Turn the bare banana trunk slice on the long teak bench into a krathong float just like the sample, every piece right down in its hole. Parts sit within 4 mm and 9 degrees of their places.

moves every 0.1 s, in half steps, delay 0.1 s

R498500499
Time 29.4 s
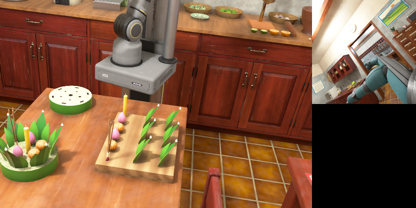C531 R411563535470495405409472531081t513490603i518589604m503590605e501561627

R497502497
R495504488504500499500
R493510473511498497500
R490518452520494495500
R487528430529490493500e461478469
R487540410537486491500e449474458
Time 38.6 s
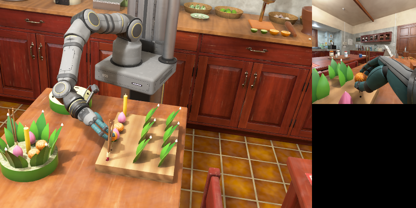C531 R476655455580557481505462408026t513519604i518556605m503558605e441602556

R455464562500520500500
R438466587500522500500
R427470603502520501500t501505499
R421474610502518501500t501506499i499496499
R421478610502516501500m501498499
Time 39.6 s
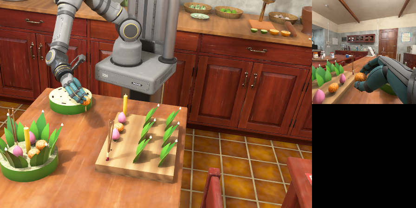C531 R449645491572558461481462409026t513519604i517556605m504558605e430578590

R419496611500514500500
R417498610501516498500
R417502610501518498500
R420508607501520498500
R432522594502522501500
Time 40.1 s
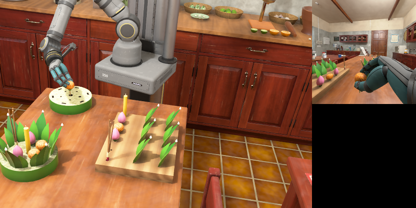C531 R429645517566558451469462413026t513519604i517556605m504558605e434571606

R448534573502522501500
R470542544
R485542519
R495532505500502500500
hold
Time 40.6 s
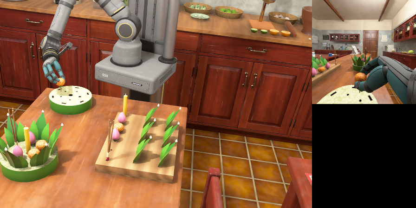C531 R421652529560558444459462417026t513519604i517556605m504558605e431574611

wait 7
R501500498
hold
hold
R502502499503500503500
R502506499507500506500
R502508499506500508500
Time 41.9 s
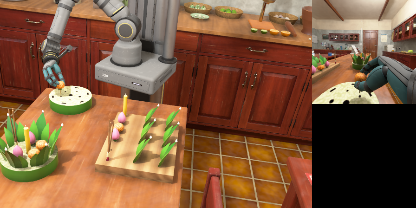C531 R421654529559559445459463417026t513519604i517556605m504558605e431574610

R501508498
R500508500
R500508500
R500510500
R500510500
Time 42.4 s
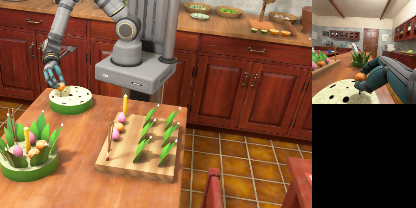C531 R421656529557562446460463416026t513519604i517556605m504558605e431574610

hold
hold
hold
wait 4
R501508498
R501518498
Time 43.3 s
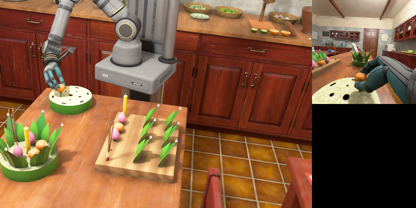C531 R421657529557562446460463416026t513519604i517556605m504558605e430575610

R499524498
R498524499t501505500i500497500
R500516500t500502500i500499500m500499500
Rt500499500i500501500m500501500
Ri500501500m500502500
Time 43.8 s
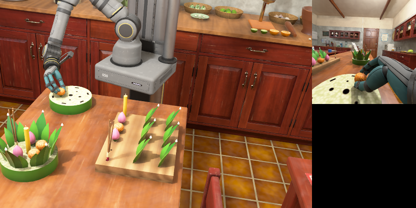C531 R421661529557562446460463416026t513518605i517557606m504558605e427578610

Rt500498500i500502500m500502500
Rt500498500i500503500m500503500
Rt500496500i500506500m500504500
Rt500497500
hold
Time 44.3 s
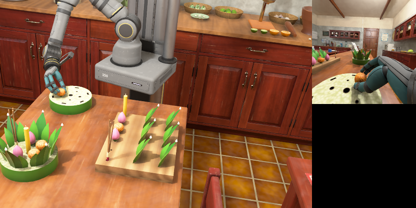C531 R421661529557562446460463416035t513515605i518562606m504563605e428578610

Rm500501500
Ri500501500
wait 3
R495486503
R490470508
R487450509
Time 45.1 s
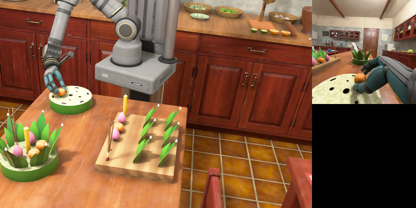C531 R421660529557562446460463416038t513514605i518565606m504564605e428577610

R489432510
R492414506
R497404503
R500406500
R501420498
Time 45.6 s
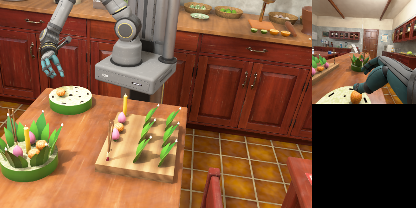C531 R419642531557562446460464416038t513514605i518565606m504564605e441565610

R501448498
hold
hold
hold
hold
B501500505
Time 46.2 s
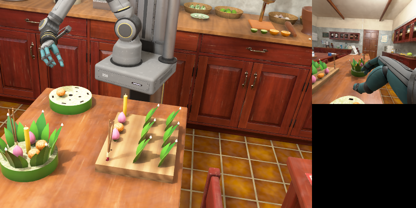C531 R419635531557562446460463416038t513514605i518565606m504564605e446562609

B502502518
B505504536
B507505551
B508506560
B508506562
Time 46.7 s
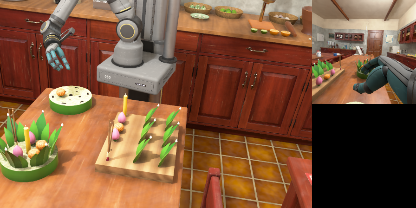C531 R428635523562562451468463413038t513514605i518565606m504564605e448562603

B507506556
B506504544
B504502527
hold
hold
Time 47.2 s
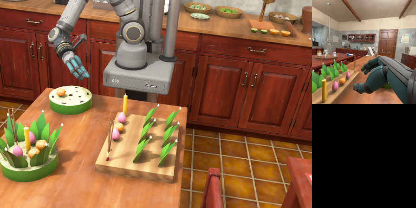C531 R448635510569562463484463408038t513514605i518565606m504564605e452562593

hold
hold
R507504481501490498500t500499500i500501500m500502500
R517510461503478497500
R532520428503468497500m500501500
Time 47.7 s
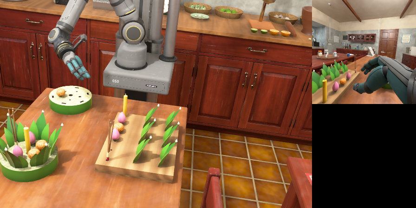C531 R448635510570562464485463408038t513514605i518565606m504565605e452562592

R544528404503466495500
R552534388503468497500
R558538383503472497500
R560540381503472497500
R562544384503472497500
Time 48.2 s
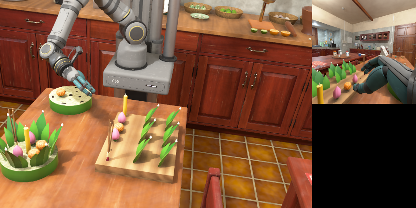C531 R458642489579560486509466406040t513513605i518565606m504566605e440579574

R562548390503472497500
R559550402503472497500
R550548426502474499500
R538542452502478499500
R523528475500486500500
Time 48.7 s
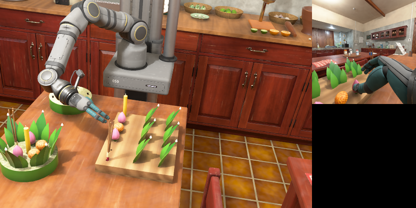C531 R470651469582558503526468409040t513513605i518565606m504566605e442596556

R511514490500492500500
R503504497500498500500
hold
hold
hold
hold
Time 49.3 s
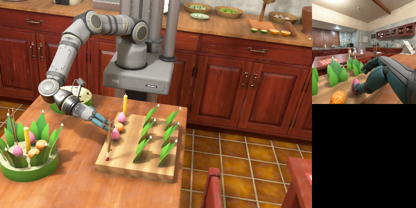C531 R473655466581557509532468411040t513513605i518565606m504566605e444602551

R508514502
R516528502
R520538503
R520538503
R516532502
R512524501
